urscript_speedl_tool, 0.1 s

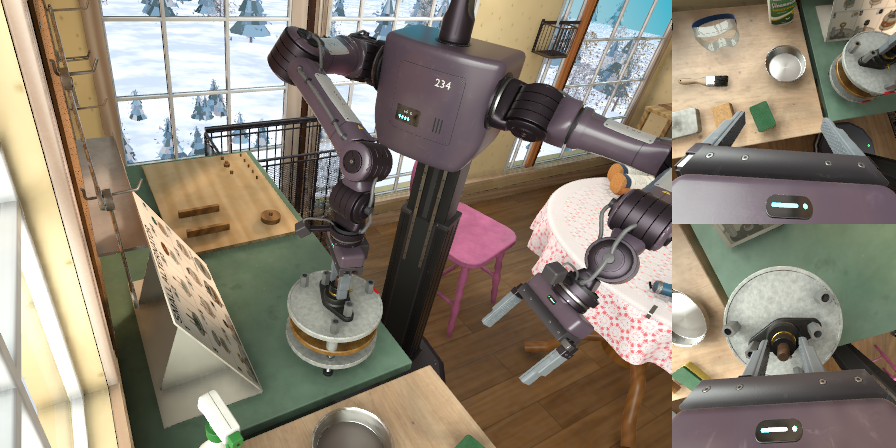R 77 658 722, -1 100 0, -24 0 97, 42. L 350 577 517, -55 83 -14, -25 0 97, 110. Base. Camera 836, 6 57 82, 99 -11 0

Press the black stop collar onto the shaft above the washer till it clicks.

speedl(in_tool([0.002, -0.003, -0.064, 0.00, 0.00, 0.00]), a=5) # right
rq_move(158) # right
speedl(in_tool([0.000, 0.000, 0.000, 0.00, 0.00, 0.00]), a=5) # left
rq_move(0) # left
set_base([0.000, 0.000, 0.00])
